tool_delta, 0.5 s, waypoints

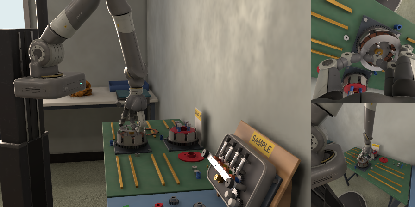R -92 492 1639, -1 100 4, -47 -4 88, 4, tips 0 -17 157, 30 112 167, 0 10 160, -30 112 167. Base. Camera 594, 0 22 98, 100 1 0

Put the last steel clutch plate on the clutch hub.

R500500515501501496496t500501500i500505495m500494495r500500500 B500500500
